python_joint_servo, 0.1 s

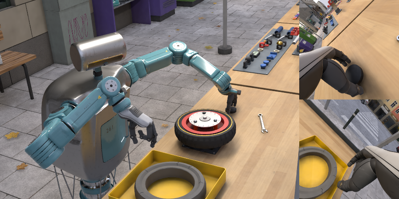R joints 123 64 -72 126 87 -98 61, 448 -259 271, 0 0 -100, 100 -1 0, 32, tips 16 15 124, 15 79 126, 6 44 74. L joints 118 66 -123 91 63 -88 119, 508 537 19, 0 0 -100, 0 -100 0, 73, tips 15 -3 125, 21 -91 126, 4 -91 125. Torso joints 219. Base. Camera 1066 -1297 1020, -44 78 -44, 89 45 -8
right.servo_j([2.153, 1.120, -1.249, 2.201, 1.517, -1.705, 1.066])
right.gripper.move(0.032)
right.move_thumb(0.016, 0.015, 0.124)
right.move_index(0.015, 0.079, 0.126)
right.move_middle(0.006, 0.044, 0.074)
left.servo_j([2.056, 1.150, -2.153, 1.592, 1.091, -1.534, 2.075])
left.gripper.move(0.073)
left.move_thumb(0.015, -0.003, 0.125)
left.move_index(0.021, -0.091, 0.126)
left.move_middle(0.004, -0.091, 0.125)
torso.move(0.219)
base.move(0.000, 0.000, 0.000)

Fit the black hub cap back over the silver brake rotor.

right.gripper.move(0.031)
left.servo_j([2.047, 1.150, -2.153, 1.591, 1.088, -1.526, 2.080])
